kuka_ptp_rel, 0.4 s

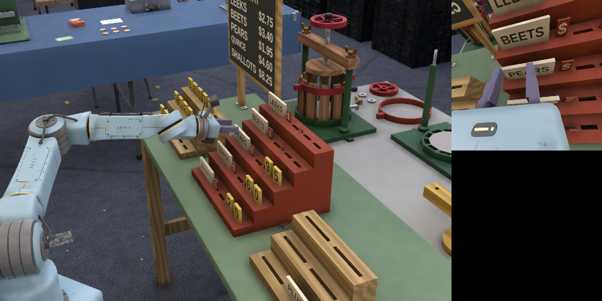R joints -37 81 -91 100 -33 -30 -54, 727 -183 170, 74 -63 -23, -65 -76 0, 40. Torso joints 433. Base. Camera -555 -861 893, 77 42 -48, 47 -88 -3

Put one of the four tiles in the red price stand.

PTP_REL {A1 -3.56, A2 -1.52, A3 6.59, A4 -10.59, A5 -11.44, A6 19.92, A7 1.32}
